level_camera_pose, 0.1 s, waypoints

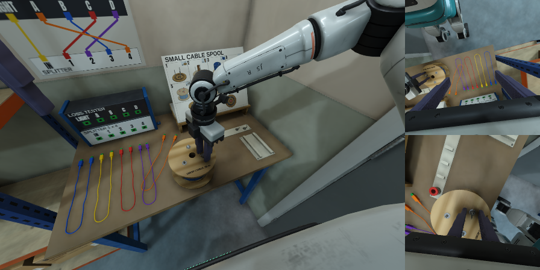R 3 405 294, 0 100 0, 60 0 -80, 34. L -307 114 154, 0 100 0, -96 0 -28, 128. Base. Camera 518, 0 72 70, 100 0 0
R501601324500600500560500420034 L423528288500600500404500472128 B500500500

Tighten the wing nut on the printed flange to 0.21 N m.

R501601324500600500595500467034
